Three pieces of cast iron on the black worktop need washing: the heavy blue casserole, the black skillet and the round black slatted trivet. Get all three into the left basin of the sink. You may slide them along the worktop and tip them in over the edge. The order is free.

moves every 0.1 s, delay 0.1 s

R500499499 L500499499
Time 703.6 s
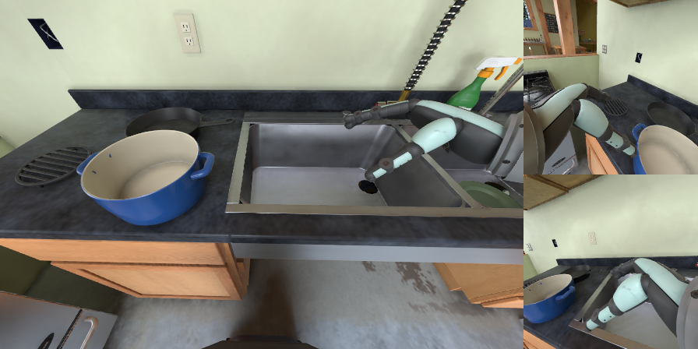C546 R531535296416553512504484599081t513490603i518589604m503590605e626525225 L398513278526564573594502465080t513510603i518411604m503410605e370535197

hold
L502499501500502499500
L506500504499505497500e499499502
L510502508498507494500e499498501
L513502511498510491500e499498503
L517502513499513488500e498500505
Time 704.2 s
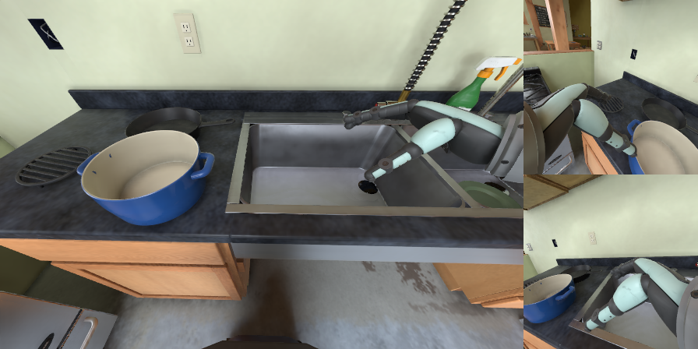C546 R531535296416553512504484599081t513490603i518589604m503590605e626525226 L402514281536563569590495457080t513510603i518411604m503411605e370534198

L521500515499515485500e498498505
L524498516499516480500e498497506
L527494516500517474500e498498507
L527487517502516469500e498498507
L524480518502514463500e498498508
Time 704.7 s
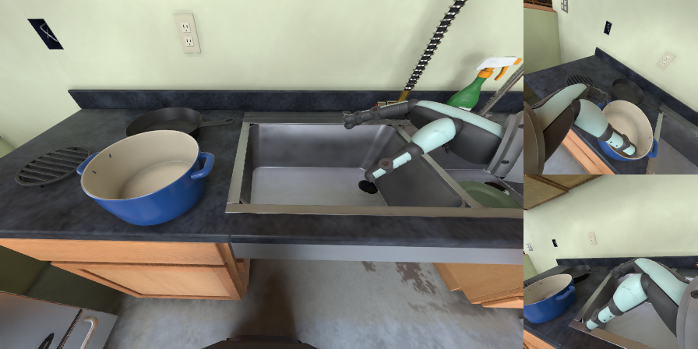C546 R531536296416553512504484599081t513490603i518589604m503590605e626525225 L417512291579537549561460432080t513510603i518411604m503410605e369533202

L517472520502511457500e498498509
L505465524502507451500e498498509
L489460529501502447500e498498510
L470460535500495443500e498498510
L449466541498488440500e498499510
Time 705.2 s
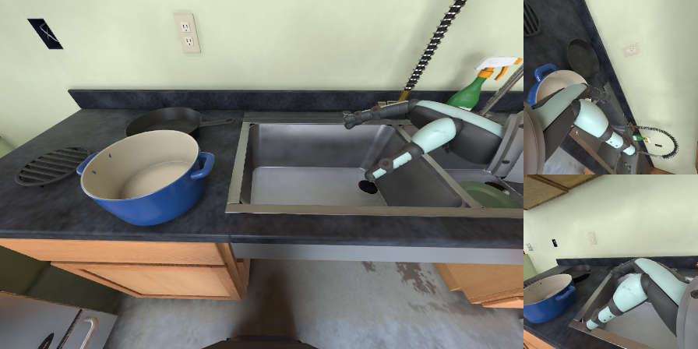C546 R531535296416553512504484599081t513490603i518589604m503590605e627525225 L418493304584464540506433426080t513510603i518411604m503410605e368531207

L429478545495483438500e498498512
L413494546492479436500e497499514
L403511544489476433500
L401528538488474430500
L409542531489474428500
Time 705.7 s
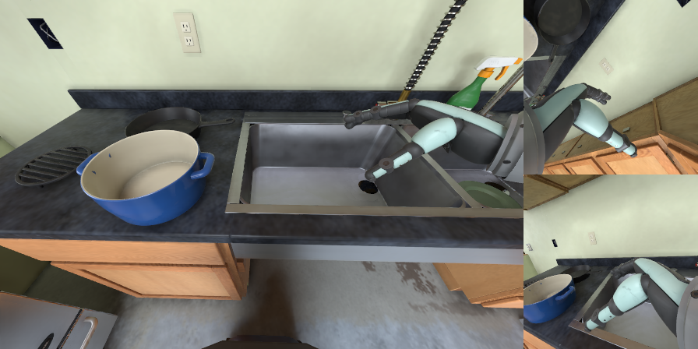C546 R531535296416553512504484599081t513490603i518589604m503590605e627525225 L365491331470429564452454425080t513510603i518411604m503410605e366530216

L423551523491475427500
L441556516495474428500
L460556509498473432500
L477551504500473439500
L490545500500473447500
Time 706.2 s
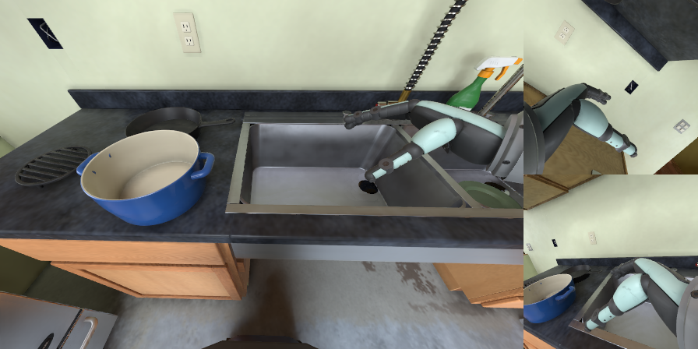C546 R531535296416553512504484599081t513490603i518589604m503590605e627525225 L334521339408517536464505407080t513510603i518411604m503410605e367526231

L500538497500474455500
L507530495500475463500e507493524
L510524494499477470500e507492521
L511517494499480476500
L510513495499484481500
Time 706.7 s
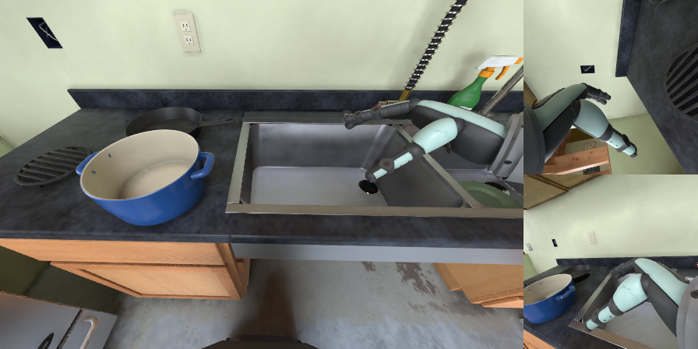C546 R531535296416553512504484599081t513490603i518589604m503590605e627525225 L336542336437578498519513403080t513510603i518411604m503410605e370523242

L509508495499487486500
L507504496499491490500
L504501498499495495500
hold
hold
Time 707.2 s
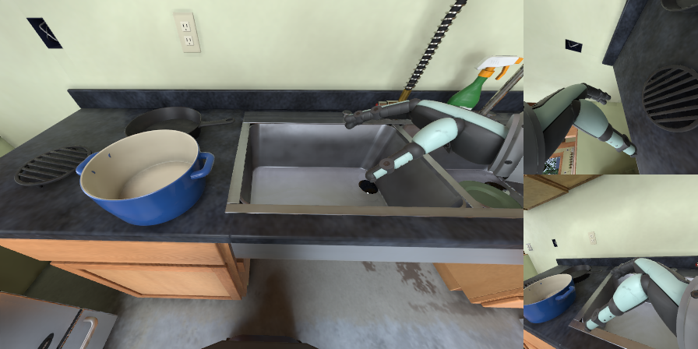C546 R531535296416553512504484599081t513490603i518589604m503590605e627525225 L340546334456589487538505408080t513510603i518411604m503410605e371522246

hold
hold
L501498498
L501497497
L501497498
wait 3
R501498498500500501500
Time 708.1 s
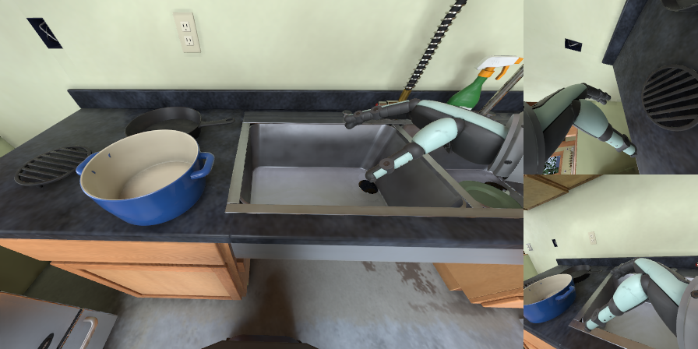C546 R531535296416553512504484599081t513490603i518589604m503590605e627525225 L340546334455588487538505408080t513510603i518411604m503410605e371522245

R501496498498500504500
R502494498495501508500
R503491497491501513500
R504487497488501518500
R505483498486502523500
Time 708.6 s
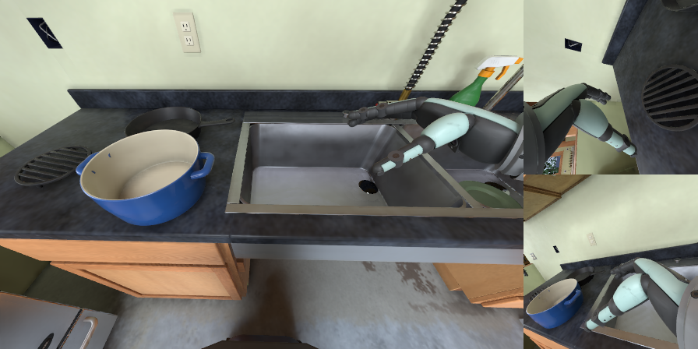C546 R531531295407537507507498600081t513490603i518589604m503590605e628527223 L340546334455588487538505408080t513510603i518411604m503410605e371522245

R507479498484502528500e505513497
R510474500481501533500e506517498
R513470502479500538500e505518499
R518468505477499543500e505521501
R523466509474498547500e505524505
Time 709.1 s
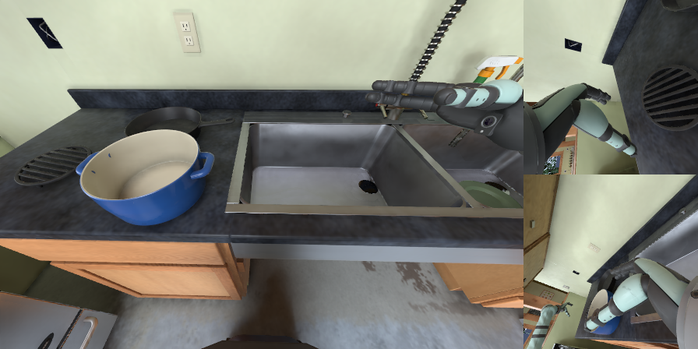C546 R538515296404472506495538593081t513490603i518589604m503590605e631537221 L340546334455588487538505408080t513510603i518411604m503410605e371522245

R527468514471496550500e504525509
R530473519469494553500
R532481527466492555500
R529491534463490556500e498526526
R521504539460488555500e495525532
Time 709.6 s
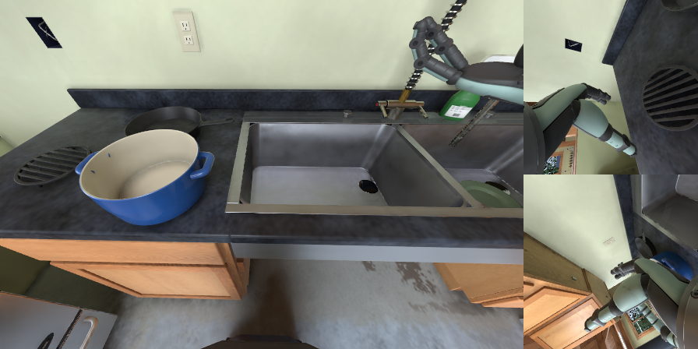C546 R557501314475414544427547550081t513490603i518589604m503590605e631552230 L340546334455588487538505408080t513510603i518411604m503410605e371522245

R507518542456485552500e492522537
R490530543453483549500e488515542
R472540540450483543500e485509544
R454546531448482536500e480501546
R440549520446482529500e476494548
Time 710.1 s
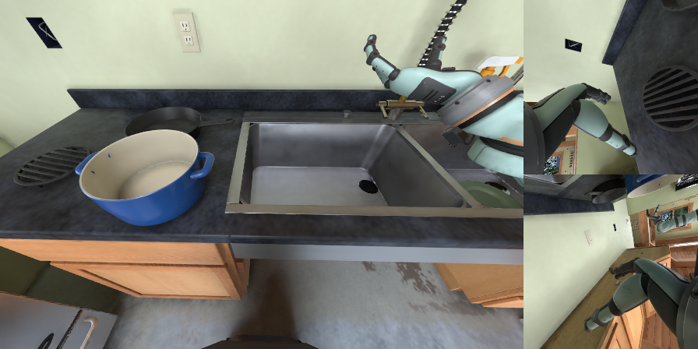C546 R544524337503482598401490501081t513490603i518589604m503590605e624560254 L340546334455588487538505408080t513510603i518411604m503410605e371522245

R432543512448484523500e470489551
R429528508454487517500
R427514504461490511500
R426506497466492505500
R427504488470493500500e445467540
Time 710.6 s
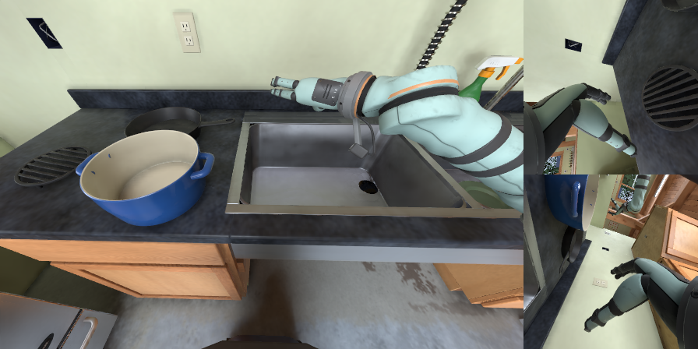C546 R503539339481555581406467501081t513490603i518589604m503590605e601551282 L340546334455588487538505408080t513510603i518411604m503410605e371522245

R431504479474494496500e446463530
R439503473478496493500e446464522
R448503471481497490500e448466515
R457504471485499489500e453468508
R466504473489500489500e458472503
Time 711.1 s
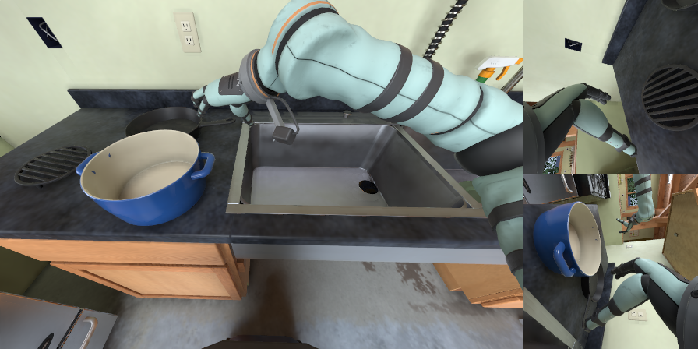C546 R473544324491583554401485506081t513490603i518589604m503590605e572531293 L340546333455588487538505408080t513510603i518411604m503410605e372522245

R474504477492501490500e465478500
R481503480494501491500e471482498
R487502484496501493500e477485497
R492500489498501496500
R497500494499501498500
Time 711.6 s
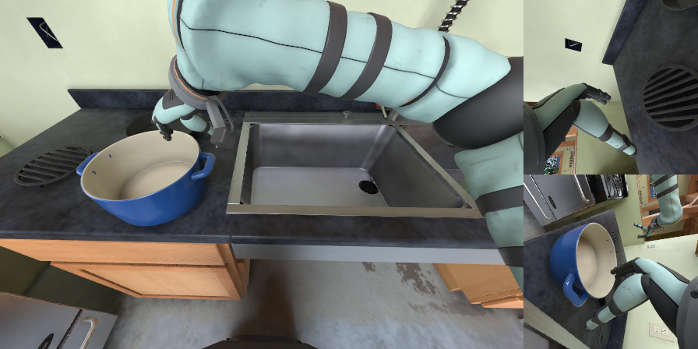C546 R465546316504588547400499509081t513490603i518589604m503590605e558520292 L340546334455588487538505408080t513510603i518411604m503410605e372522245

hold
R501498499
hold
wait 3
R502498498
R502497497
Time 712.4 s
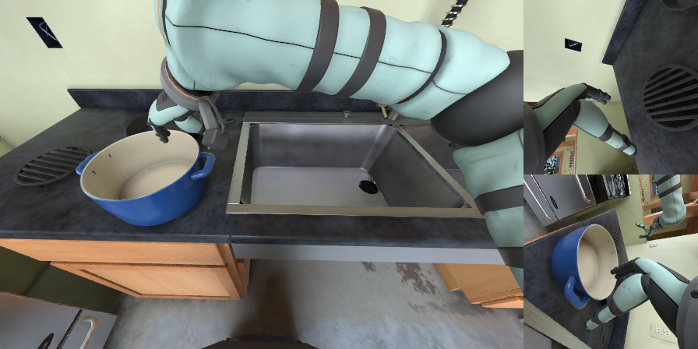C546 R464546315504588547400500510081t513490603i518589604m503590605e558520292 L340546334455588487538505408080t513510603i518411604m503410605e372522245

hold
hold
hold
R500507500t500505501i500495501m500495500 L494506499
R499517501 L485515499
R498526503i500495501m500495500 L476526500
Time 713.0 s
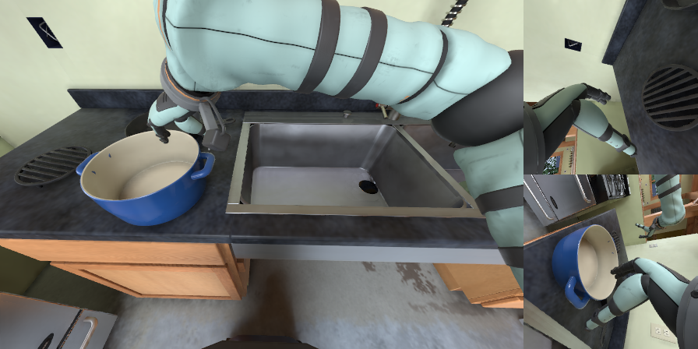C546 R464548316504588547400500510081t513492604i518586605m503587605e557522293 L338548334455588487538505408080t513510603i518411604m503410605e371523245

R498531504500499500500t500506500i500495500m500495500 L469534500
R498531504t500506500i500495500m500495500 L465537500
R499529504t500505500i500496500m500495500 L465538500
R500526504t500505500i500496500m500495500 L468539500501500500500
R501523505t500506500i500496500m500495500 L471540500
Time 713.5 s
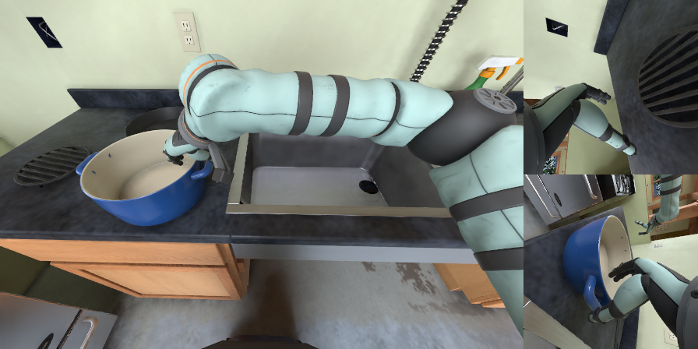C546 R463567319504588547400500509065t513501604i518578606m504579605e557533296 L318571334456589486538505408080t513510603i518411604m503410605e371528249

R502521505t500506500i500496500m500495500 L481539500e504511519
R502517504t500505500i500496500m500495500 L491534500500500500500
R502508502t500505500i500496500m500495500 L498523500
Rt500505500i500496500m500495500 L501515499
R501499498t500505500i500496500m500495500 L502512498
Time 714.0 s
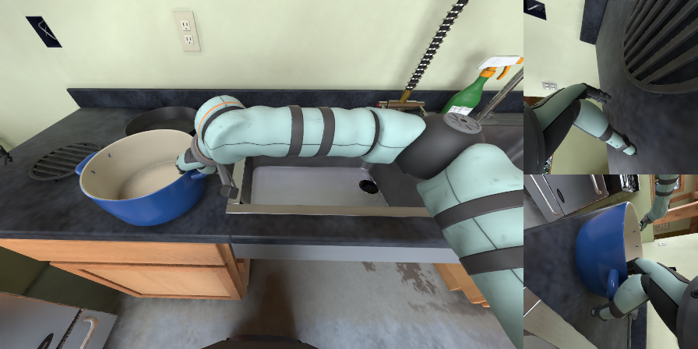C546 R463574321504588547400500509050t513509604i518572605m504571605e558538296 L312588335456589486538505408080t513510603i518411604m503410605e372532254

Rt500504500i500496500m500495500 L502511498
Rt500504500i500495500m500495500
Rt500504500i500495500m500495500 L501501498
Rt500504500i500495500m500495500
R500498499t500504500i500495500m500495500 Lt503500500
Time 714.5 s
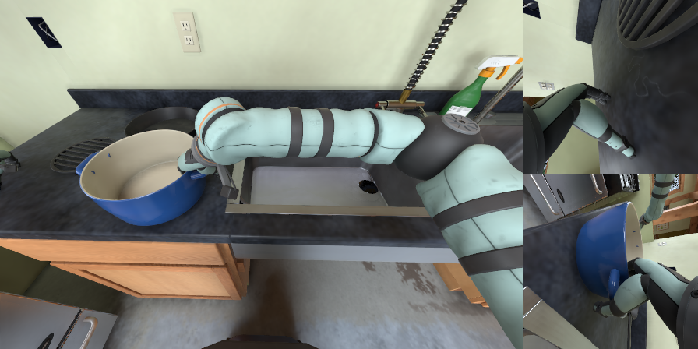C546 R463575321504588547400500509039t513514604i518566605m504565605e557538296 L312591335456589486538505408080t510511603i518411604m503410605e372534255

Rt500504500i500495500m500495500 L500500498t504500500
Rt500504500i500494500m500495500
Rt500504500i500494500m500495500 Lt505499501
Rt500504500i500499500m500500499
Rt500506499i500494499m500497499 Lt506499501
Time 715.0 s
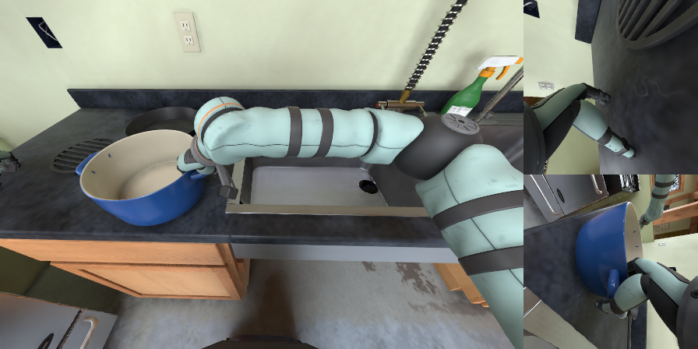C546 R463575321504588547400500509028t513519605i518560606m504559606e557538297 L312591335456589486538504408080t510511603i518411604m503410605e372534256

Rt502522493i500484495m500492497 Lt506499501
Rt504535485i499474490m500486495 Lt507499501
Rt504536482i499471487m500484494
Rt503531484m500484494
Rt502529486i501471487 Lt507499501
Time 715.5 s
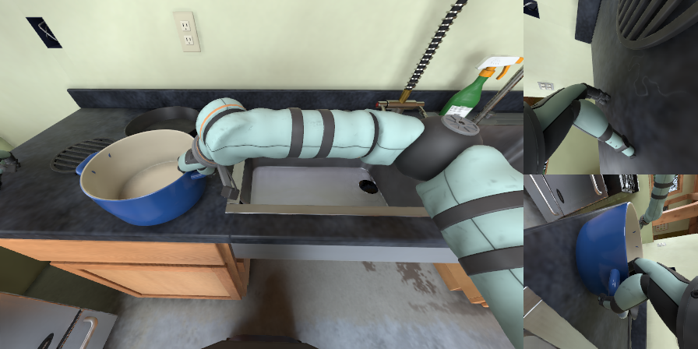C546 R463575321502588547400498508016t516529601i517558605m503558605e558539297 L312591335456589486538504408080t511510603i518411604m503410605e371534256

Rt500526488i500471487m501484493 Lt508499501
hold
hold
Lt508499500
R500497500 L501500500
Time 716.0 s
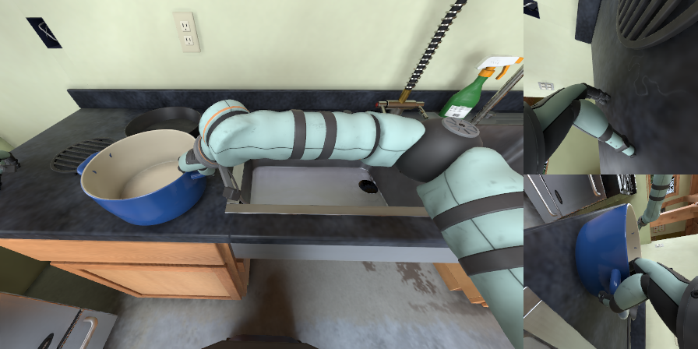C546 R463575321501588547400497508015t517529601i517557605m504557604e558540297 L312591335456589486538504408080t511510603i518411604m503410605e371534256

R507492501500500496500 L501497503501502501500t509500500
R514486504500498496500t497526488m500485494 L503494507502504501500
R521486515499494497500 L506492510502506501500t509497501
R525489525499488497500 L509491512501508502500t505496501
R524491532500485498500 L511492514501508503500t502497501
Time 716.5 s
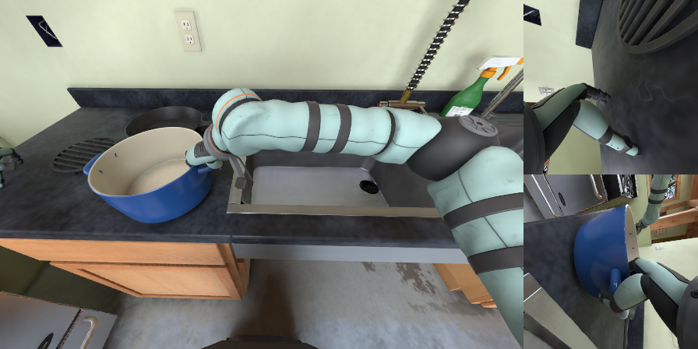C546 R469572326498588547400498499014t516530601i517557605m503557604e567541296 L314590339454588490531505405080t519511603i518411604m503410605e373534257

R522493535501484498500t497525489 L513494515501509503500t496499500
R523495535501485498500 L513497515500510503500t494501500
R527495533500487498500 L513498515500510502500t493501500
R533495528500490498500 L513498515500509502500
R538495521501495498500 L514497515501509502500
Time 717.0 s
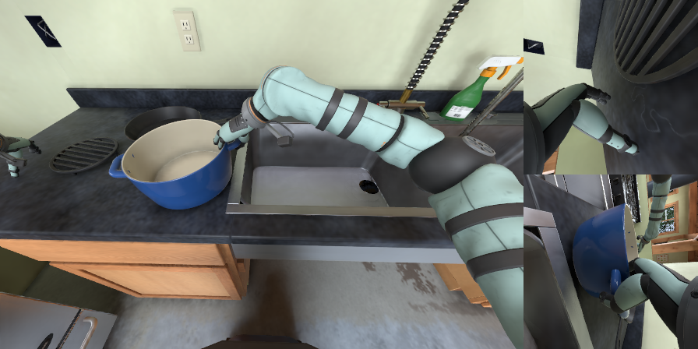C546 R483571346484588544405498470014t514530601i517557605m503557604e571548295 L320589349449586499512506401080t513511603i518411604m503410605e375536261

R542495513 L514497514501509502500
R544495506501503498500 L513498511501508502500
R544495501501505498500t497524489i500472487 L512499509500507502500
R544492498501506497500 L510499508500506502500
R544493497501506497500 L509500507500506501500
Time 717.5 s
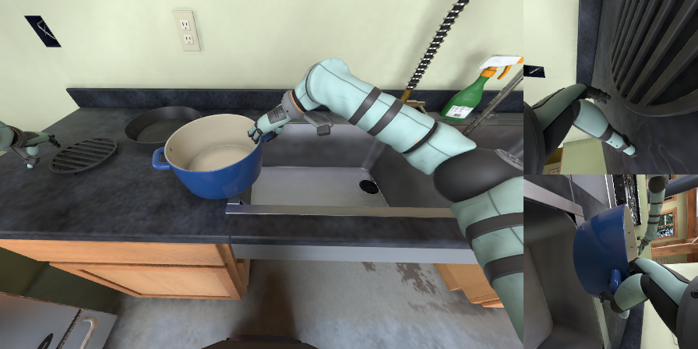C546 R505571350486588545403498474014t514530601i517557605m503557604e585550290 L325589357446584507497506400080t513510603i518411604m503410605e376538264

R545497497500505498500 L509500506500506501500
R544503497500505497500 L509499506501505502500
R543510497501506495500e523500486 L509499506501504501500
R540518498502506493500t497523490m501483493e520502487 L507498502500503501500
R539523499501506492500e517505488
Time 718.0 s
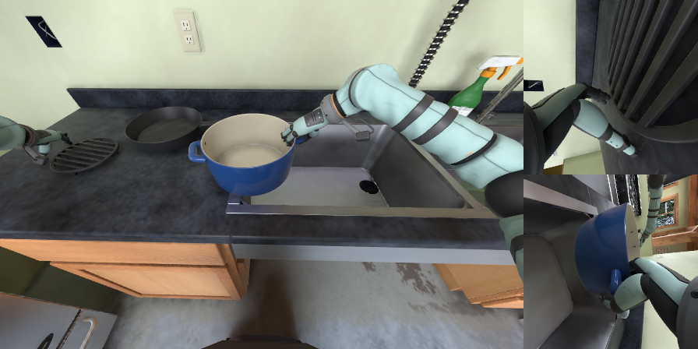C546 R527576349492588547401500484018t515529601i516560605m503559605e601552282 L328590362446583512488506401080t513510603i518411604m503410605e378541268

R538527500500506491500e514506489
R538530501500507490500t495526488i500469487e512504489
R535532500499507488500e508502492
R530533499498507485500t492530487m501477491e503501497
R524533499497507484500t491535485m501477491e499502501
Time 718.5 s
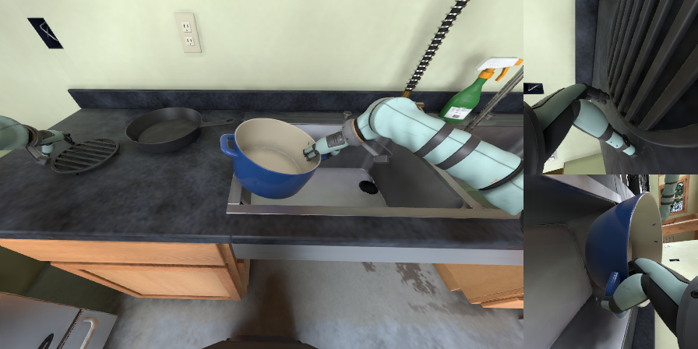C546 R542590350502588548400506493032t518520604i517565605m503564606e609558275 L328590362445583512487506401080t513510603i518411604m503410605e378541268

R521531498497506485500t490540481m501478491e497502503 L500499499
R516528498497505485500t491547479m502480493e496501504 L500499499
R516525499497505486500t504541480i498468488m501482494e495502505
R520521497497506486500e496501504
R524518498498506486500e496499504 L502496497
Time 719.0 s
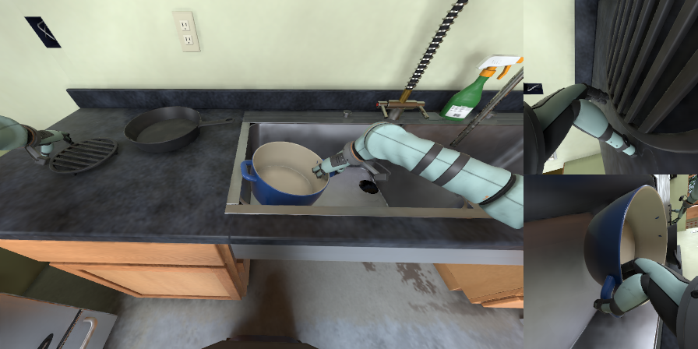C546 R555609349523588542403524503033t515517605i516563605m503563606e610561273 L328590362445583512488506401080t512510603i518411604m503410605e378541267

R521511498498505487500e496497505
R521502500499505490500t500523488m501482493e497495504
R512497498i503472488m501483493e497496504
Rt498519489i503473488
R501492498500501498500
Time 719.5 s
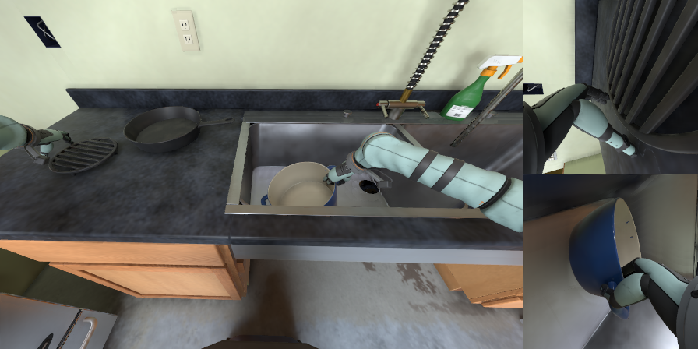C546 R563614348536585538407536507002t522540598i515554605m503555605e610560272 L328590361445583512487506401080t512510603i518411604m503410605e377541267

R500493499
hold
hold
Rt497523486i501474488m501484494
R497494499 L501498497
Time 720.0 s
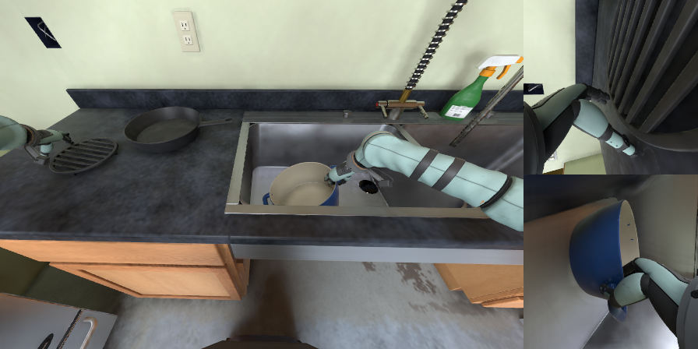C546 R563614349537585538407537507001t522539599i516552604m503554605e610560273 L328590362445583512487506401080t512510603i518411604m503410605e377541267

hold
Rt497525484
R498496499499501499500 L501499498
hold
R498499498499501499500t498526482
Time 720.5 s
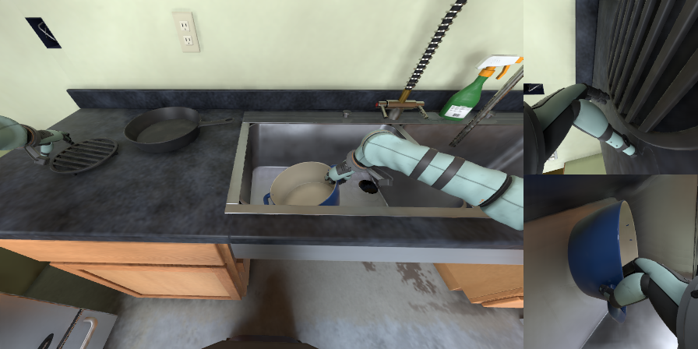C546 R563613349537585538407537507001t521538600i517550605m503552605e609559273 L328590362445583512487506401080t512510603i518411604m503410605e377541267

R499507498496503499500
R500514498493505499500t498525483m501487494
R502518499492506499500
R502519498491507499500t497527481m500488494
R502521498491507499500t498531479i500478489m499489495 L500498498
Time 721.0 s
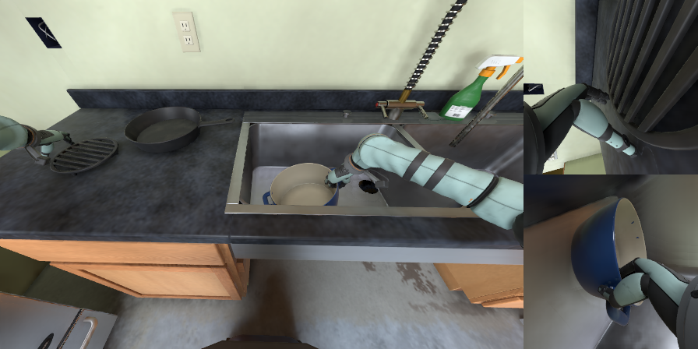C546 R565621349539588527408538510000t522536601i517547604m505549604e606563276 L328590362445583512487506401080t512510603i518411604m503410605e377541268

R501520498491507499500
R499518498492506499500
R498513499493505498500
R498504499 L500499498
hold
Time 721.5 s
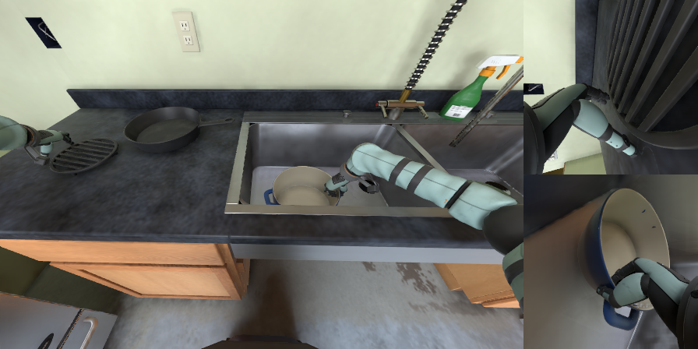C546 R567632348541590512409540513001t523534602i516546604m502550604e602567278 L328590362445583512487506401080t512510603i518411604m503410605e377541267

R498496498499501499500
hold
hold
R498499499t498522489i500488495m501493498
R497499499t499504499i500498500m500499500
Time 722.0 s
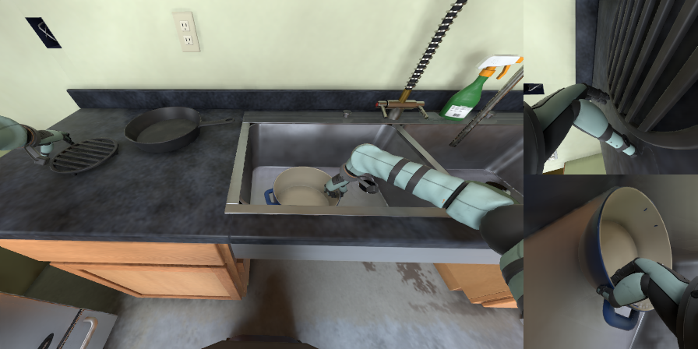C546 R567632348541590512409540513000t523535602i516546604m502550604e602567278 L328590362445583512487506401080t512510603i518411604m503410605e377541267

R496497499t500499500i500501500m500501500
Ri501501500m500502500
R495496498t500500499i500502500m500504500
Rt500500499i500503500m500504500
R497498499t496494500i500509500m500508500
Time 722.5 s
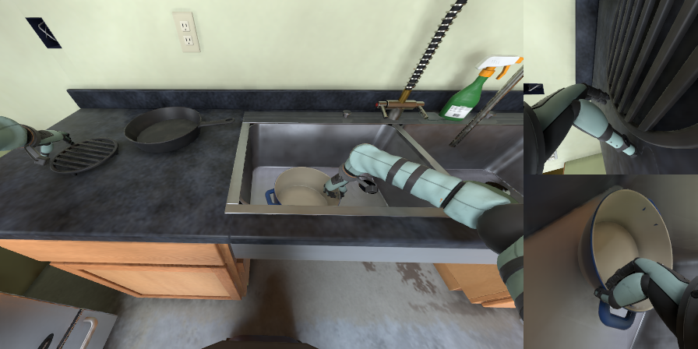C546 R566632348542590511410541514009t524528603i516548604m502552605e601567279 L328590362445583512487506401080t512510603i518411604m503410605e377541267

Rt492486501i501515501m500513501
R498498498t489478500i501519501m501516500
R499497498t488472499i501520501m501518500
R499489499500503502500t494477499i501520500m501518500
R499477499500507504500t499484500i501519499m501519500
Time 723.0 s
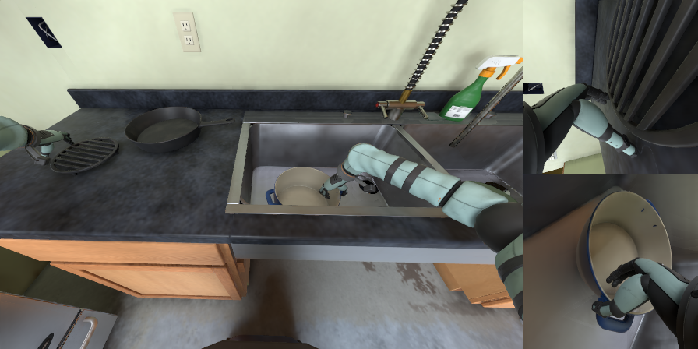C546 R565631348542590510410541514056t512503604i517571606m503572605e602566279 L328590362445583512487506401080t512510603i518411604m503410605e377541267

R499463499499510506500t502491500i501514499m500514500
R498452499499513508500t502495500i500509499
R497447499499515509500
R496447500499515509500t500499500m500501500
R494449500499515509500e503475499
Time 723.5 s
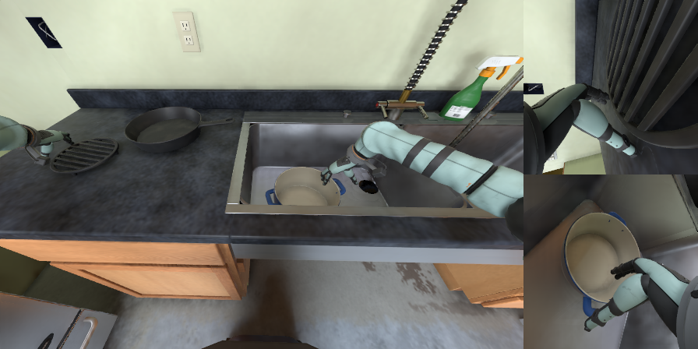C546 R563608348531595501411529535081t513490603i518589604m503589605e606555278 L328590362445583512487506401080t512510603i518411604m503410605e377541267

R490453498499516509500 L503498499
R482459497499516509500 L510498498
R475467496499516509500 L517498496
R466476494500515509500 L522498493499502498500e497488493
R459483493500515509500 L527498490498503495500e496487490
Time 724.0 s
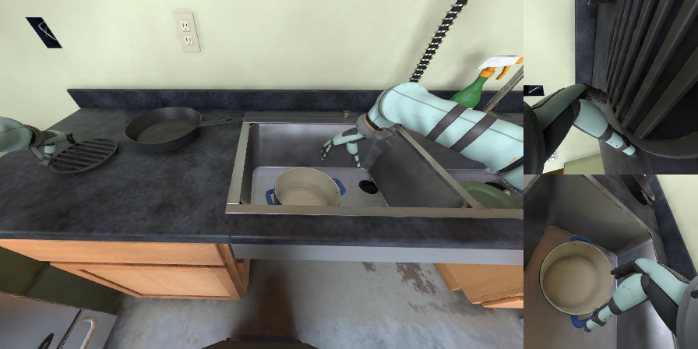C546 R552586347513599492422515560081t513489603i518588605m503589605e606545277 L333590361446583512487506401080t512510603i517410604m503410605e376537264

R454488492499516509500 L532498485498505491500e494489485
R451491491499515509500 L536498480497507487500t501500500i502501501
R450492491500515509500 L538497478497508485500
R450492491500515510500 L538497477497507485500i503502501
R450493491499516510500 L538497474496503484500
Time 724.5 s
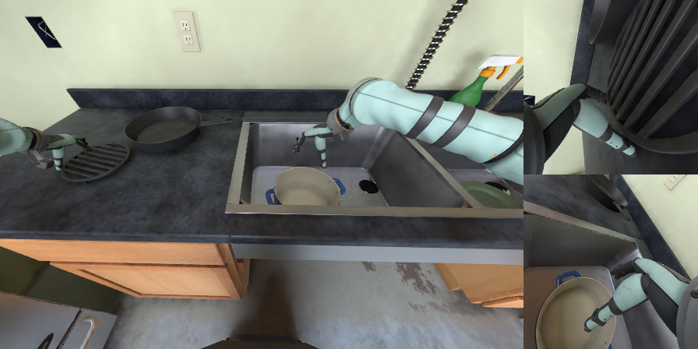C546 R522581343492599490443503582081t513489603i518588605m503589605e599541283 L354590351468594513477506403080t512510603i517411604m503410605e371532252

R450492491499516509500 L539497474496499482500i503500500
R450492491500515509500 L539498476496498482500
R451492490500515510500 L538498477496498482500
R451492490499516510500 L539498480496497482500
R451493491500516509500 L541498484497496482500i502500500
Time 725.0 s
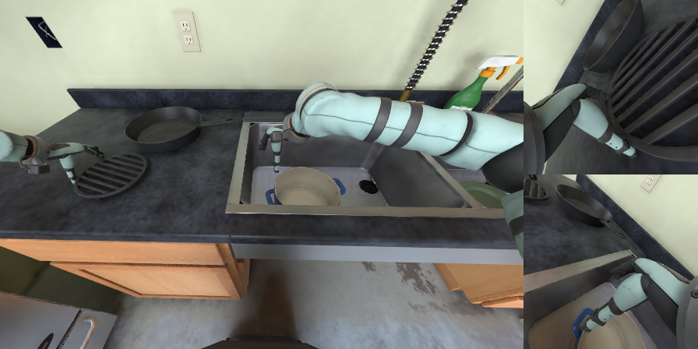C546 R496577339474596493467498594081t513489603i518588605m503589605e582538291 L373590339498600507482506402080t512511603i518412605m503410605e368529242

R453497492500516509500 L543498488498495482500i502499500
R456501492500515509500 L545499490499494483500t502500500
R463507493500510507500 L545499492499493483500i501498499
R470512495500506504500 L545498494499493483500t504499501
R476518496500503502500 L544499495499494483500t504498501i500499500
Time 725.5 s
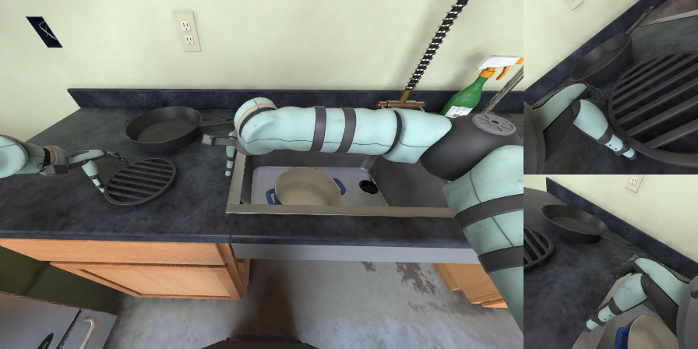C546 R471579335461592500492496600081t513489603i518588605m503589605e563540296 L398590334530595505496507400080t511512602i519411604m503410605e368529239

R480521497e478512502 L542499494499494484500i499499500
R484520497 L535498495500495488500t504497501
R488517497 L528499497500497492500t504497501
R494510498 L524499498i499501500
L522499499t504499500
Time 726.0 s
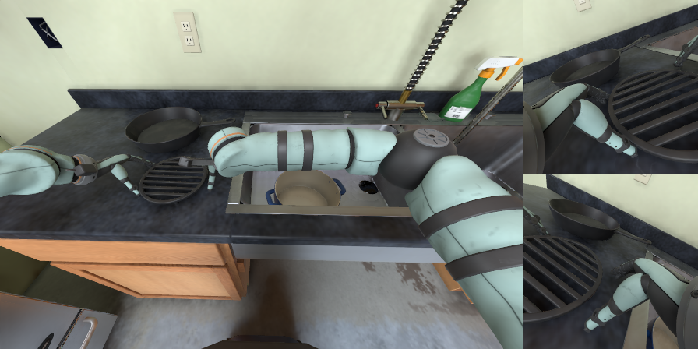C546 R461590335460592501493496600081t513489603i518588605m503590605e554545297 L417591332549587508506506400080t514510603i518409604m504409605e368530242

L521499499t503499500i500502500e504497512
Ri502500500 L520498499500500499500t503498501i501502501m500502501
L515498500t505497501i502503502
Rt506503502i503498501 L508499500t508496501i503505502m500501500
Rt509505502i504497501 Lt511494502i505507503
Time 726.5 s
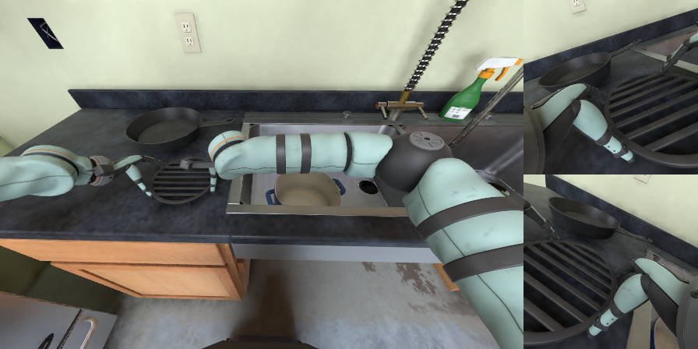C546 R462590335460592502494496600081t506486601i514591603m504590605e555546297 L424590332550586508507506400080t507514601i514407602m503410605e369529245

Rt510506503 Lt512493502i506507503
Rt512507504i505496502 Lt513493503i506508503
Rt513508504 Lt514491503i507508503m500499500
Rt514509504 Lt514490503i505509503
Rt515510504i506495502 Lt515488503i506509503
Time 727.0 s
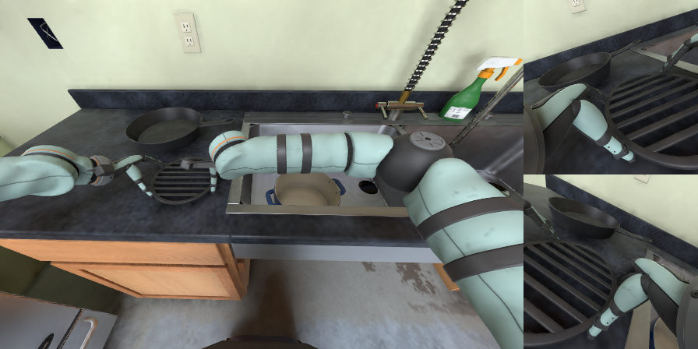C546 R462590335460592501493496600081t507486602i515591603m504590605e555546297 L424591332550586509507506400080t509512602i515409603m504410605e369529245

Rt516511504 Lt515488503
Rt517511504 L506498499t515489503i506509504
R500493498t517511504i507493503 L510493500t516490503i507510504
R506487498t518512504 L516487500t516491502i507511504
R516485499t519512503i507492503 L526485501t516491502i507512504
R526487500t520513503i507491503 L536488502t516492502i507513504
